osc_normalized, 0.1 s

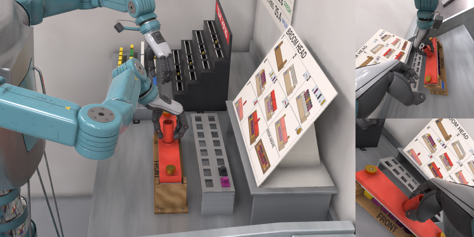R 509 -14 133, 0 -1 -100, 100 5 0, 27, tips 13 24 125, 24 66 126, 6 66 126. L 487 186 213, 0 0 -100, -62 79 0, 40, tips 15 -19 124, 24 -74 125, 6 -74 125. Base. Camera 460 -1185 899, 5 85 -52, 100 -5 2

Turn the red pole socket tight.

[0.000, 0.000, 0.000, -0.002, 0.011, 0.308, 0.25, 0.007, -0.015, 0.000, 0.000, 0.016, 0.000, 0.000, 0.025, 0.001, 0.000, 0.000, 0.000, 0.000, 0.000, 0.000, 0.17, 0.000, 0.000, 0.000, 0.000, 0.000, 0.000, 0.000, 0.000, 0.000, 0.000, 0.000, 0.000]
